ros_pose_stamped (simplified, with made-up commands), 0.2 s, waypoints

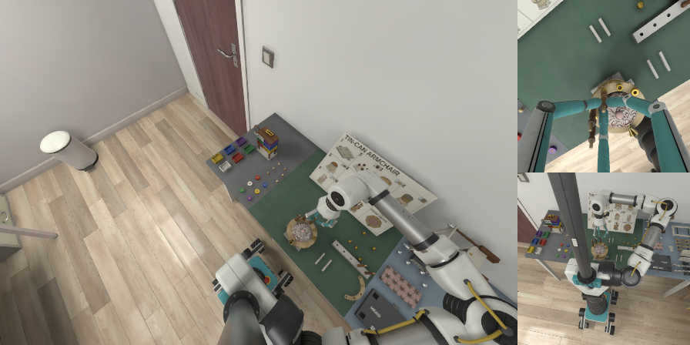R 406 13 985, -5 1 -100, -91 -42 4, 7, tips 0 -10 199, 9 5 199, -9 5 199. Base. Camera 113 41 1774, 30 33 -89, 74 -68 0
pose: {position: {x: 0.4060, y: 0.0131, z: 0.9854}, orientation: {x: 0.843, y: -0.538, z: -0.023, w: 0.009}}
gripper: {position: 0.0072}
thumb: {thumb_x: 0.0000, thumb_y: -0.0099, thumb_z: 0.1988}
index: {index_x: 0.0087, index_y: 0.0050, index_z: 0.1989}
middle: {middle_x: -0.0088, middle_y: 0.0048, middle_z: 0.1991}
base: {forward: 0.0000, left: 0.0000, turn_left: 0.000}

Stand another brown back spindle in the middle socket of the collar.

pose: {position: {x: 0.4038, y: 0.0127, z: 0.9861}, orientation: {x: 0.843, y: -0.538, z: -0.015, w: 0.001}}
gripper: {position: 0.0000}
thumb: {thumb_x: 0.0000, thumb_y: -0.0079, thumb_z: 0.1978}
index: {index_x: 0.0067, index_y: 0.0040, index_z: 0.1979}
middle: {middle_x: -0.0068, middle_y: 0.0038, middle_z: 0.1981}
base: {forward: 0.0001, left: -0.0001, turn_left: 0.000}
